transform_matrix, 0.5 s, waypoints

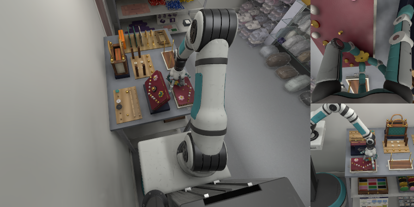R 581 -98 47, 0 0 -100, 86 52 0, 30, tips 0 -23 133, 106 -35 135, 13 19 132, -14 19 132, -108 -35 133. Base. Head -12 60. Camera 8 173 825, 49 -10 -87, -21 -98 0
matrix: -0.515 0.857 0.001 0.581 0.857 0.515 -0.002 -0.098 -0.003 0.000 -1.000 0.047; gripper: 0.030; thumb: 0.000 -0.023 0.133; index: 0.106 -0.035 0.135; middle: 0.013 0.019 0.132; ring: -0.014 0.019 0.132; little: -0.108 -0.035 0.133
base: 0.000 0.000 0.000
head: -0.207 1.048

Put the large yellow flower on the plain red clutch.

matrix: -0.515 0.857 0.001 0.581 0.857 0.515 -0.002 -0.098 -0.002 0.000 -1.000 0.044; gripper: 0.028; thumb: 0.000 -0.022 0.132; index: 0.111 -0.036 0.130; middle: 0.013 0.018 0.132
